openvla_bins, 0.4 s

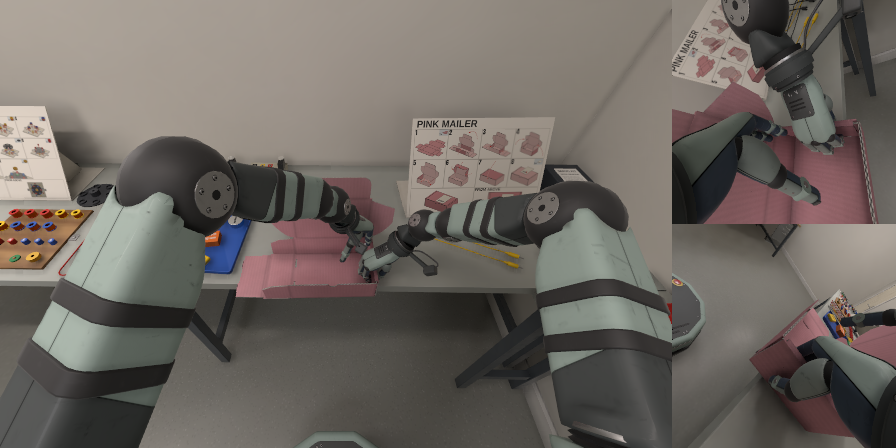R 99 140 714, 0 68 73, -99 9 -8, 4, tips 13 33 103, 17 51 105, 4 50 104, -11 49 101. L 52 60 676, -9 74 66, -70 42 -57, 81, tips 12 11 103, 16 -79 107, 3 -90 105, -11 -90 102. Base. Head 0 47. Camera 1446, 0 -68 -73

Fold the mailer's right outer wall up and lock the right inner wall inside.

142 131 127 128 134 135 0 128 125 129 128 129 128 128 129 129 128 129 129 128 128 128 128 128 128 255 128 128 128 128 127 127 128 128 128 128 128 128 128 128 128 128 128
